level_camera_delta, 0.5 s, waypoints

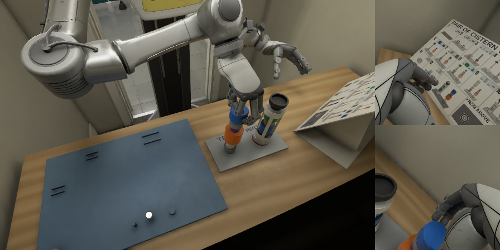R 127 388 348, -1 100 0, 49 0 -87, 52, tips 13 17 134, 26 85 135, 7 85 135, -11 44 71. L 376 467 602, 23 46 -86, -97 0 -26, 104, tips 9 10 133, 25 -112 135, 6 -113 135, -11 -113 131. Base. Camera 600, -3 79 61, 100 3 0

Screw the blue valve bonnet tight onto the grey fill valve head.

R498500500501388499499t500500500i500501500m500500500r500500500 L499500500i500500500m500500500 B500500500
